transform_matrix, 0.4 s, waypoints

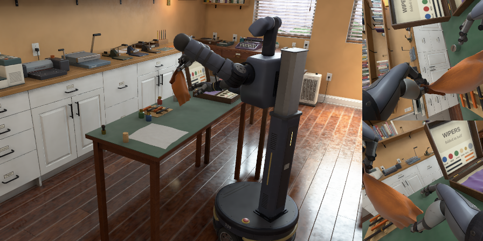R 536 104 893, 40 77 -49, 91 -41 11, 92, tips 15 -6 124, 24 100 126, 6 100 125, -10 40 66, -22 39 60. L 577 205 1047, 36 68 -64, -88 48 1, 0, tips 16 -37 125, 24 -48 125, 6 -46 125, -10 -43 56, -22 -42 51. Base. Camera -1050 1497 1510, 72 -59 -37, -62 -78 3
right matrix: 0.117 0.908 0.403 0.536 0.489 -0.406 0.772 0.104 0.865 0.107 -0.491 0.893; gripper: 0.092; thumb: 0.015 -0.006 0.124; index: 0.024 0.100 0.126; middle: 0.006 0.100 0.125; ring: -0.010 0.040 0.066; little: -0.022 0.039 0.060
left matrix: -0.312 -0.879 0.361 0.577 -0.562 0.477 0.676 0.205 -0.766 0.008 -0.643 1.047; gripper: 0.000; thumb: 0.016 -0.037 0.125; index: 0.024 -0.048 0.125; middle: 0.006 -0.046 0.125; ring: -0.010 -0.043 0.056; little: -0.022 -0.042 0.051
base: 0.000 0.000 0.000

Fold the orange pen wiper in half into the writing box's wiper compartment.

right thumb: 0.015 -0.007 0.124; index: 0.023 0.100 0.125; little: -0.021 0.039 0.060
left thumb: 0.019 -0.069 0.110; index: 0.019 -0.034 0.118; middle: 0.004 -0.032 0.116; little: -0.021 -0.041 0.051
